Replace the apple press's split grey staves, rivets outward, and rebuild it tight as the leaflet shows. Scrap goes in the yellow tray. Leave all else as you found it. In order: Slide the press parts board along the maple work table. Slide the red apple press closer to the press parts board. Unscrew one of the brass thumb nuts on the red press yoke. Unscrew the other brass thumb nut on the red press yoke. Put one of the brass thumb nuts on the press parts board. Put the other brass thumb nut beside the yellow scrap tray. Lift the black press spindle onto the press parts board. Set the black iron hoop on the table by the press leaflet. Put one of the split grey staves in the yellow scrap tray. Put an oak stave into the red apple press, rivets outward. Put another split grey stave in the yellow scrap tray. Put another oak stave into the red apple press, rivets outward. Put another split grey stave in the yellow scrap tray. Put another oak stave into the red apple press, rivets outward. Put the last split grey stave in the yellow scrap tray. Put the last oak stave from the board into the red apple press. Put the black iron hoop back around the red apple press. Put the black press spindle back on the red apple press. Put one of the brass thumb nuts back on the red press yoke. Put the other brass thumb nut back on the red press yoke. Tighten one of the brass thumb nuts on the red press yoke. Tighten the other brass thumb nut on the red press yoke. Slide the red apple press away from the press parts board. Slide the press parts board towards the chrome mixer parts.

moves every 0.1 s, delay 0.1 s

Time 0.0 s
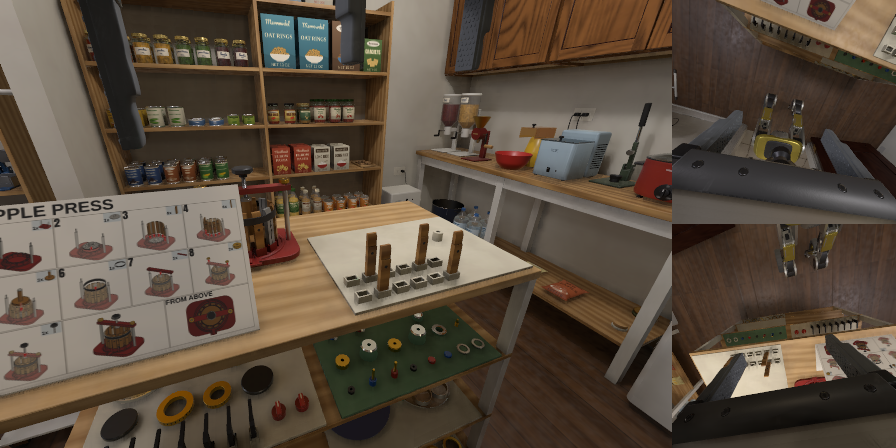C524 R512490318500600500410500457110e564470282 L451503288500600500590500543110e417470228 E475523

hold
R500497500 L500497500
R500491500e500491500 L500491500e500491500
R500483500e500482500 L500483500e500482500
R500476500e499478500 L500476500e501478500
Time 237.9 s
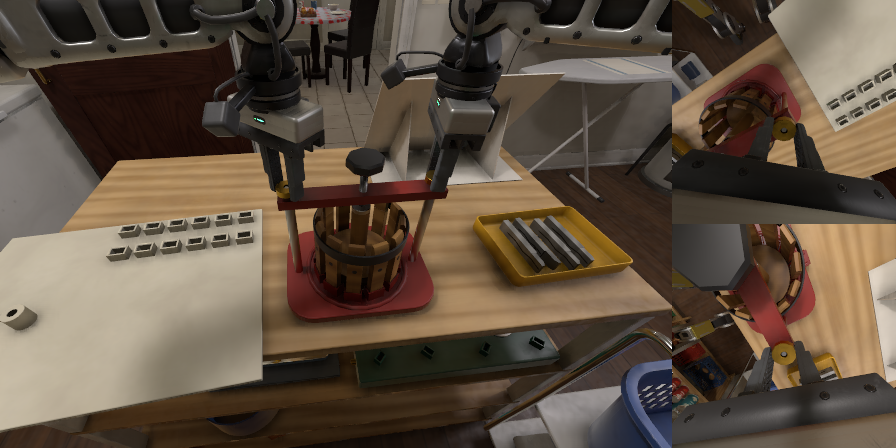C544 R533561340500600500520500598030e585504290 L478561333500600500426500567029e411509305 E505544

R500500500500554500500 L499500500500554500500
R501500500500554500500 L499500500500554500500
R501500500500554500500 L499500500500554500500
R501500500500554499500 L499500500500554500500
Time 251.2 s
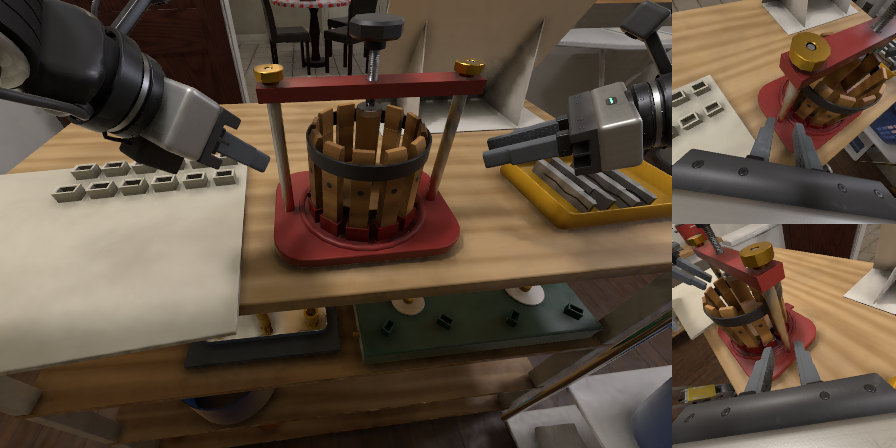C544 R545545334426553542549500587029e622520249 L471541325541573555580501440026e379516280 E505544

R500511500e500514500 L500510500e500513500
Re500506500 L500505500e500506500
R500501500
L500501500
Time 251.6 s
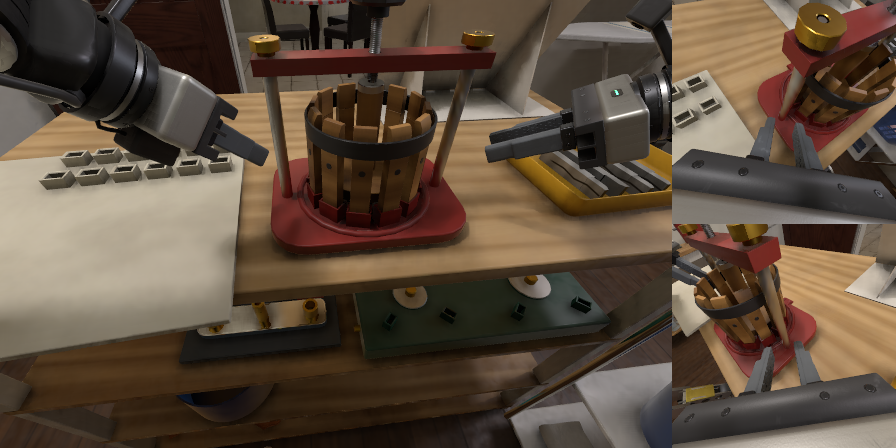C544 R545543334426553542549500587029e622520249 L471539325541573555580501440026e380516280 E505544

hold
hold
R496503502 L502504503
R492507504 L505509506
R486512508 L508515510499500500500
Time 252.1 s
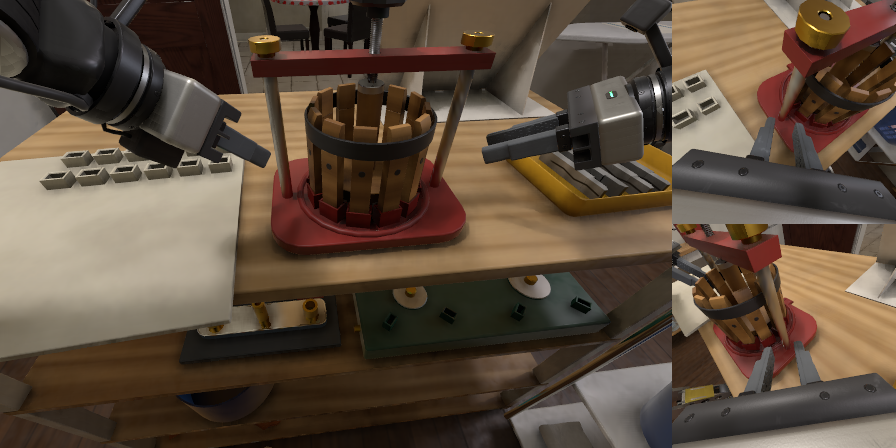C544 R544544334426553542549500587029e622520249 L472541326541573555580501440026e380516281 E505544

R481514510 L510519513
R480514511 L510520514499499500500
R483513509 L509518513
R486511508 L508514511
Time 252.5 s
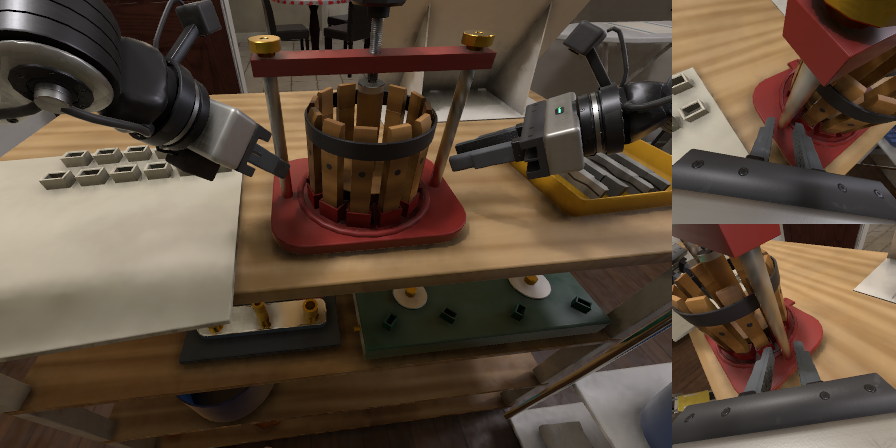C544 R536549338426553542549500587029e619520256 L476549331541574554580500440026e383519286 E505544

R488509507 L506511508
R491507504 L504509506
R495504502 L503506504
R498501501
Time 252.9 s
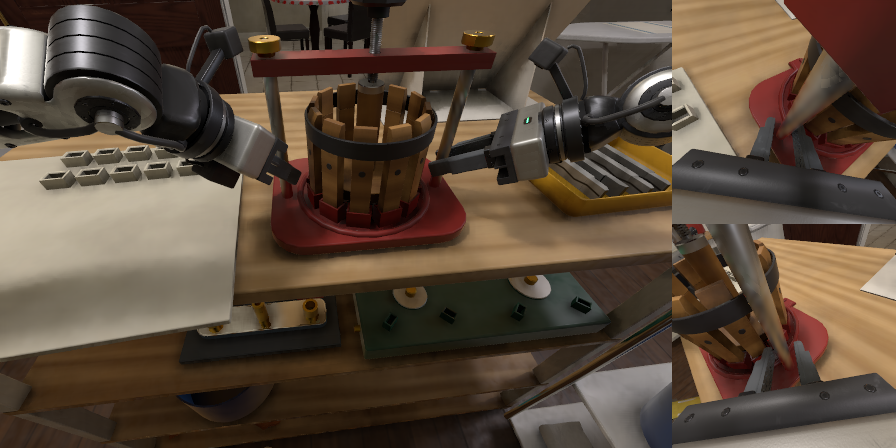C544 R531553341426553542549500587029e617520261 L478553335541574554580500440026e386521289 E505544

R500500501
L500500500
R500500500500500500471 L500500500500500500474
hold
hold
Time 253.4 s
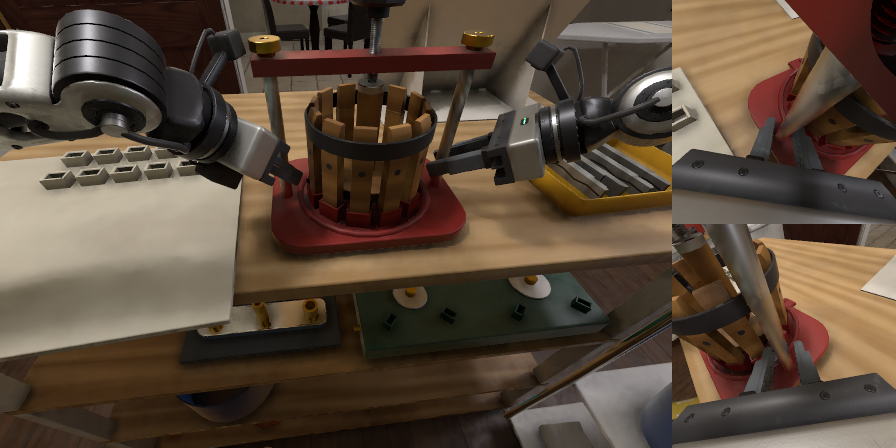C544 R531553341426553542549500587024e617521262 L479554335541574554580500440026e386521290 E505544

hold
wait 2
R502499503 L500499503
R505499506 L500499506
R509498511 L501498510
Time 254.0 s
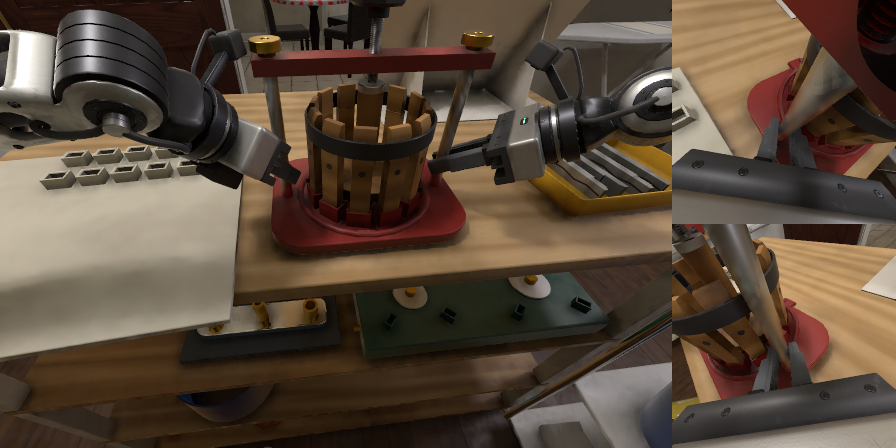C544 R531553342426553541549500587016e617521263 L479554335541574554580500440016e386521290 E505544

R513497516 L503497515
R516497521 L505497521
R519497527 L508497526
R522497529 L510497529
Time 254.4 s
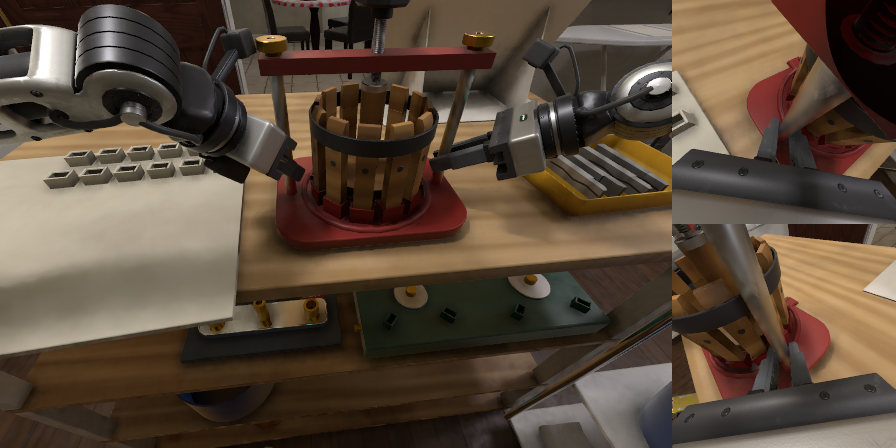C544 R532553344425554538546500589016e616522265 L481554338541574553579500439016e389521292 E505544

R522497528 L511497527
R522497530 L510497529
R522497530 L510497529501499498500
R523497530 L510497530502499498500
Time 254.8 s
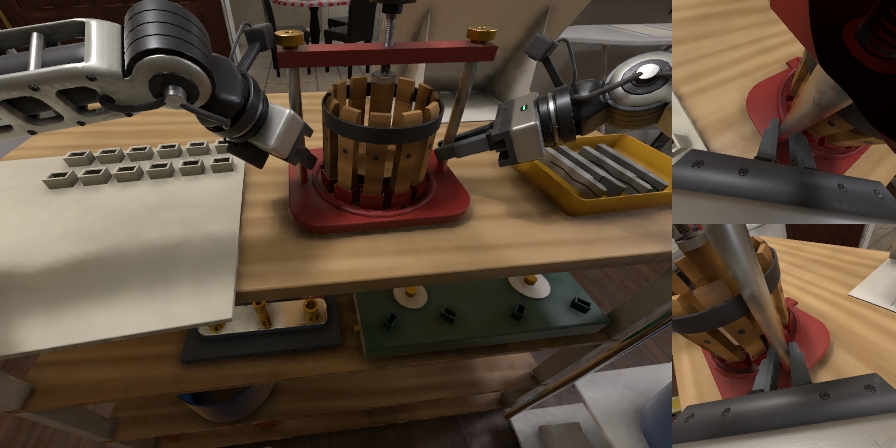C544 R536553352425554538546500589016e614523269 L485554346541575553579500439016e393521297 E505544

R523497529e495497507 L511497529e512497509
R524497529500506501500 L511497530
R524497529 L511497529
R524497529 L510497528501499499500
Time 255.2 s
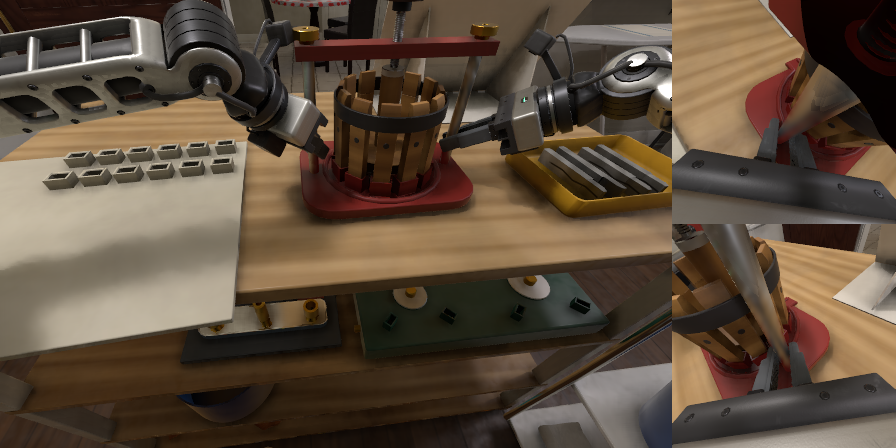C544 R540554360425554539546500589016e611524273 L489554354541574553579500439016e399521301 E505544

R524497529 L510497530
R524497528 L509497529
R522497525 L508496526
R521497520 L505496521
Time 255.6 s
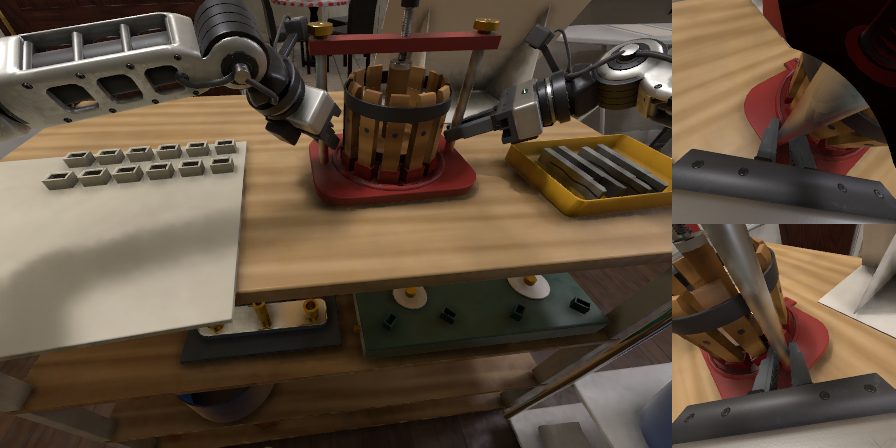C544 R544554367425554539546500589016e608525277 L493554361542574553579500438015e404521304 E505544

R519497516 L503496518
R517497512 L501496513
R515497510501505500500
hold
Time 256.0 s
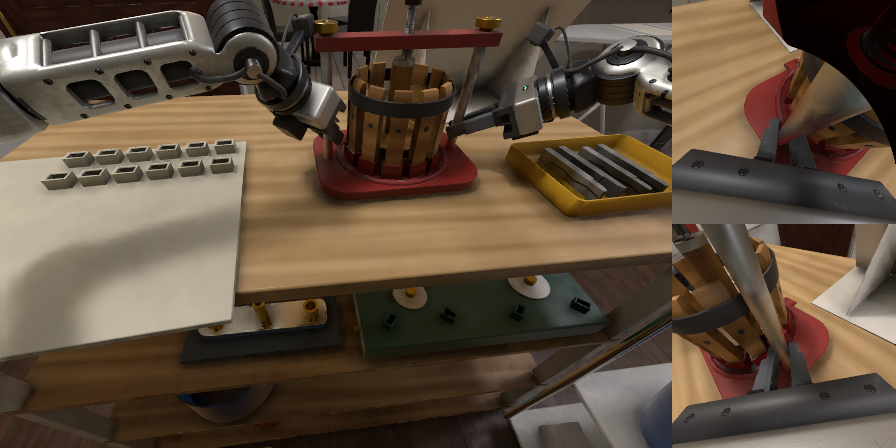C544 R545554370425554539546500589016e606525279 L495554364541574553579500438016e407521305 E505544

hold
R508499505500502500500 L500499505500499499500
R502501501500501500511 L500501501500500500511
R500501500500500500500 L500501500
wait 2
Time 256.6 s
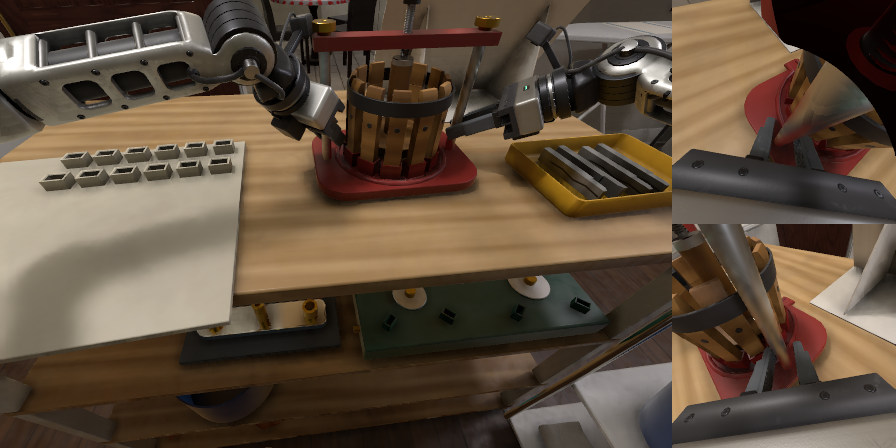C544 R545554369425554539546500589027e605525278 L494555364541574553579500438027e406521305 E505544

R501499499 L500499499
R504497497 L498496497
R509493495 L495491493
R515489493 L492485489
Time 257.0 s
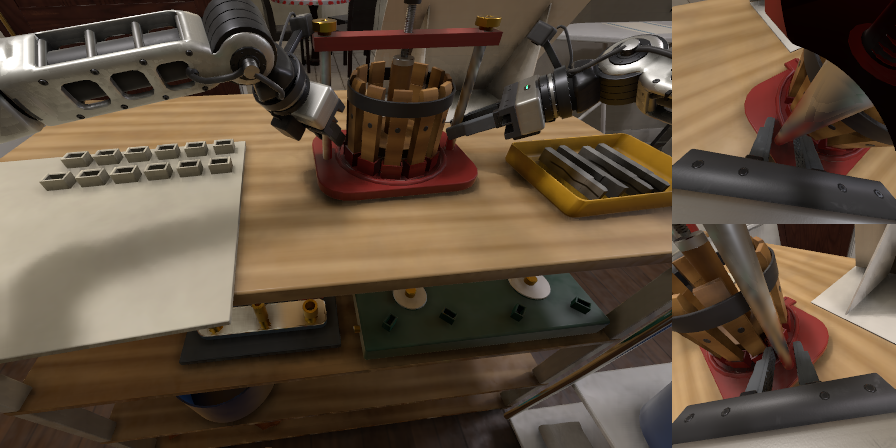C544 R546553369425554539546500589027e606525278 L494554363541574553579500438027e406521304 E505544

R519486490 L489480486
R522484489 L488478485
R521484489 L489479485
R516488491 L491484489
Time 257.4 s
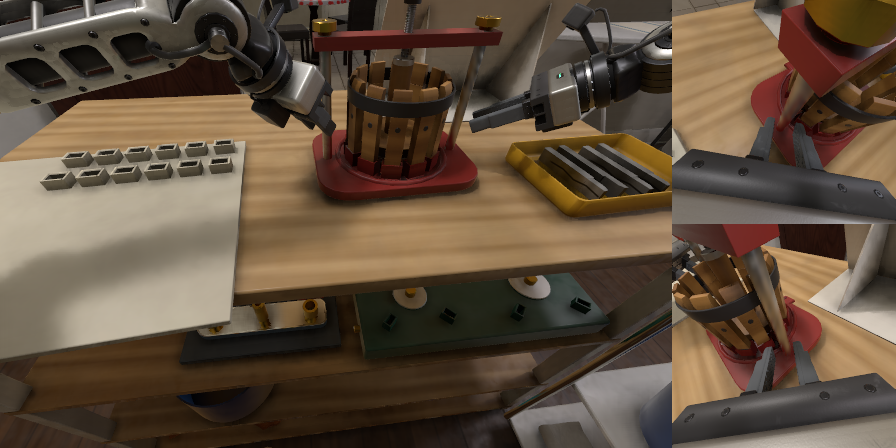C544 R554548365425554539546500589027e610523273 L489546358542574553579500438027e401518301 E505544

R511492493500500500523 L494488492
R509493492 L496486496499498500500
R509491488500500500540 L498480499500496500500
R511487481500500500540 L500467501500494500500
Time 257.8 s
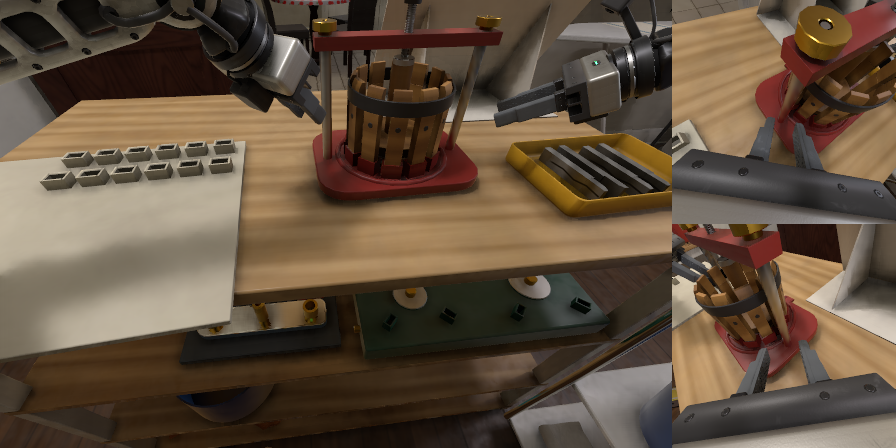C544 R560543361425553539547500589050e613522269 L486539354541574553579500439027e398515299 E505544

R512485476500500500540 L499455502500492500500
R511487478500500500520 L498449501500490500500e514470499
R508490485 L496450500501489500503
R504495493 L488460497501489500500
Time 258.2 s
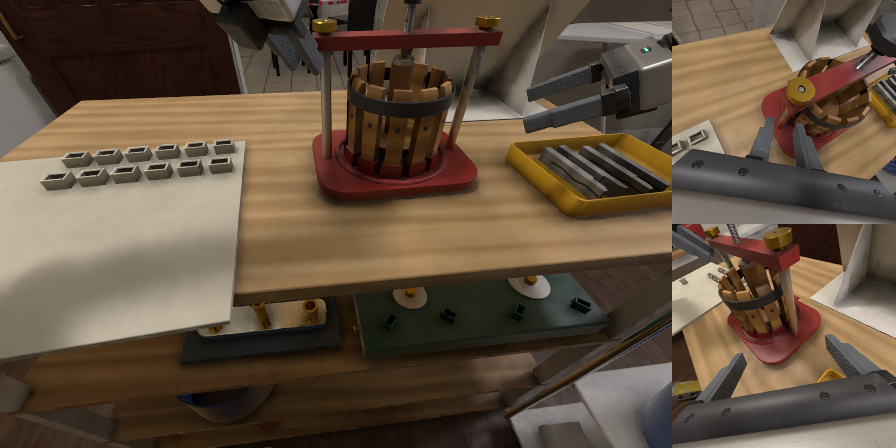C544 R564537352425553540547500588110e618521260 L486521354534574558586500449027e403505299 E505544

R501499498 L477472493500489500500
L463489489500489499500
L454503485501490500505
L449513483501489500500
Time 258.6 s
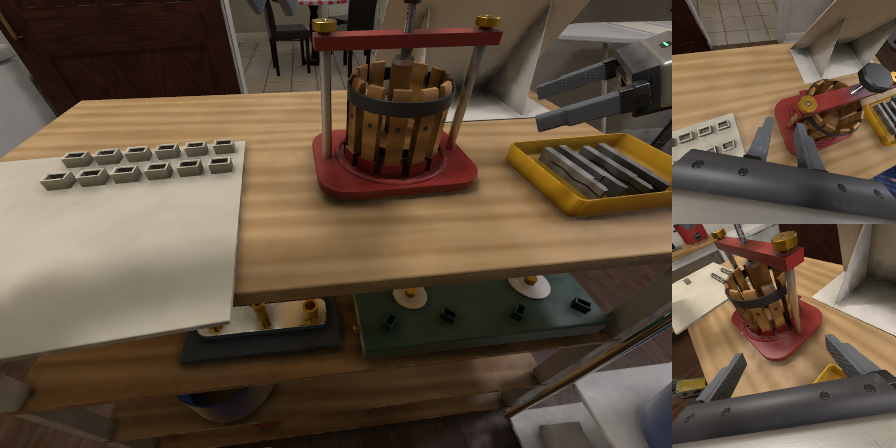C544 R565536350425553539547500588110e618521259 L478509352526574563593500462030e400499295 E505544

L449516482500489500503
L449518482500489500500
L448519482500489500500
L448519482500489500500
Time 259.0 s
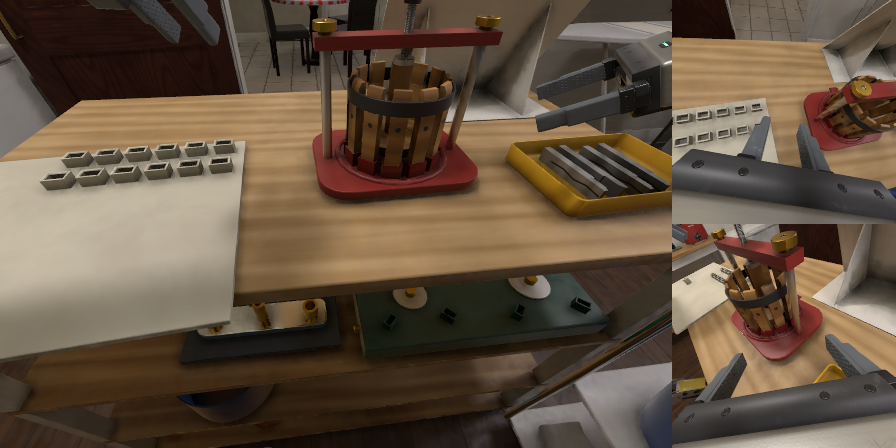C544 R566536350425553539547500589110e618521259 L453515343514573567598500480038e384506283 E505544

L448518482500489501505
L449518481500489501500
L449518481500489500503
L448518482500488500500
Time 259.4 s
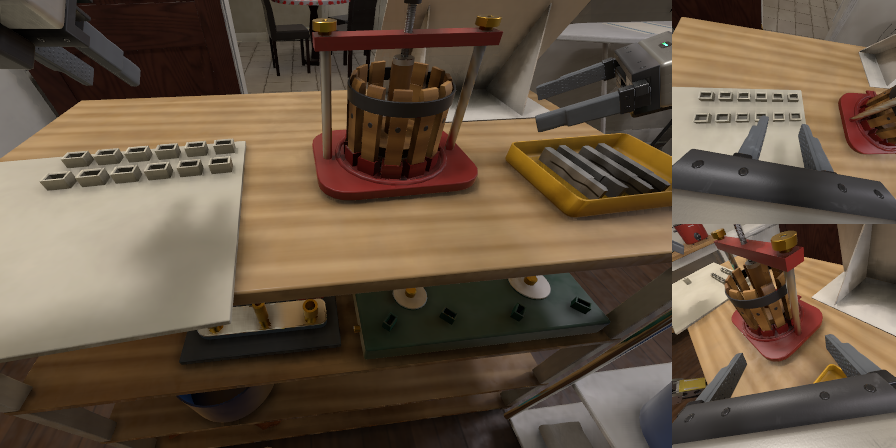C544 R566536350425553539547500589110e618521259 L430523335502572569600500497043e372516267 E505544

L448518482500488500503
L449518481500489500500
Re500500501 L449518481500489501503e495523455
L449518481500489501500e500523457
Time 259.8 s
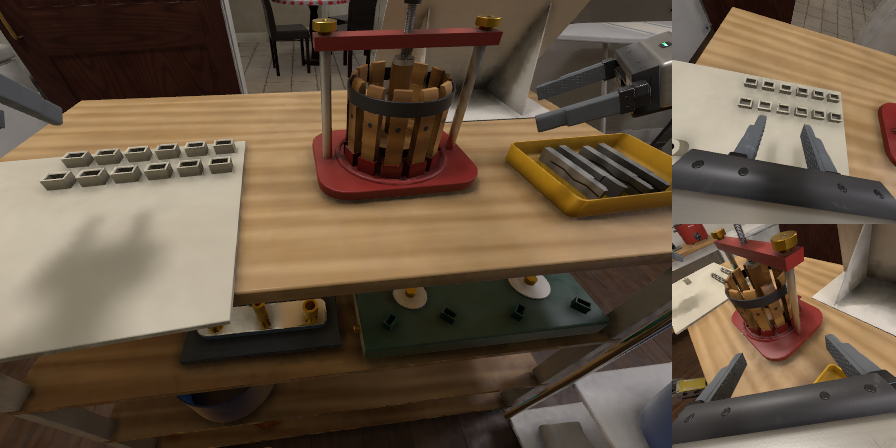C544 R566536350425553539547500589110e618521259 L407531327491572569599499514049e366527246 E505544

L449517481500489500503e503522457
L448517481500489500500e506520459
L449518481500489500500e508519461
L451518481500489501500e510515466
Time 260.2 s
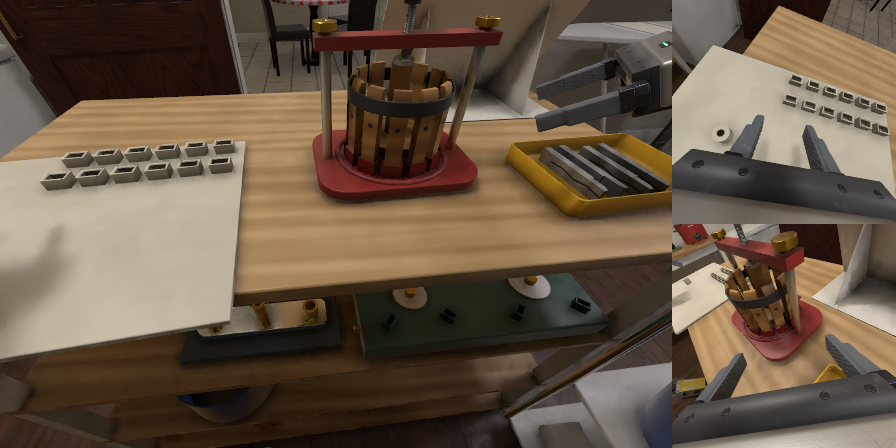C544 R565536350425553539547500588110e618521259 L385539319479571567595500530055e367536227 E505544

L454518483500489501503e510512471
L466517487500492500500
L479515492500495500500
L490509496
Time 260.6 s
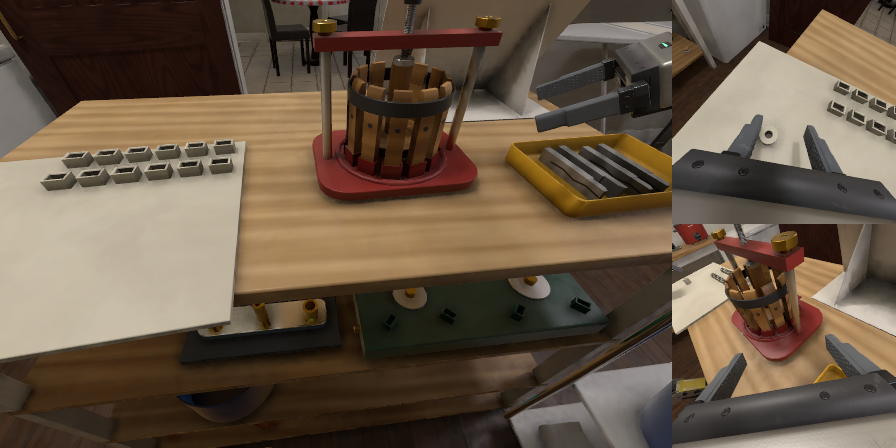C544 R566536350425554539547500588110e618521259 L365547311469571563590500544058e371542214 E505544

L497504499
L500501500
hold
hold
L500505500
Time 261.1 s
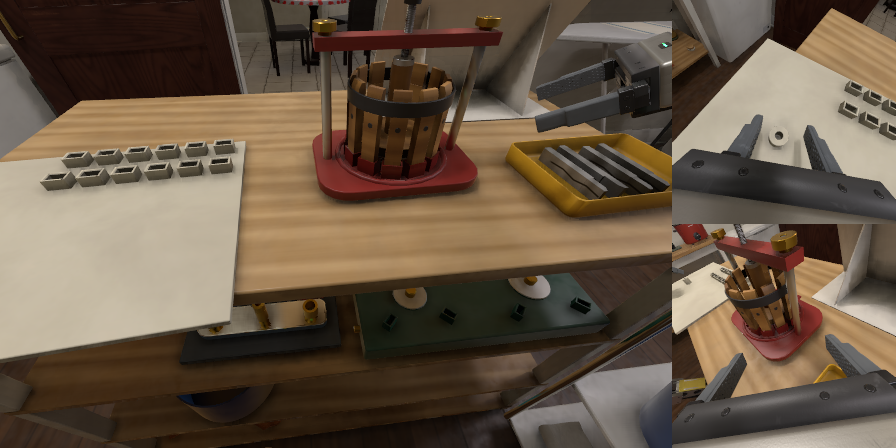C544 R565536350425554539547500588110e618521259 L363550310468571563589500546058e372543212 E505544

L500511500
L500517500500499500500
L500521500e504505493
L500522500e504506493
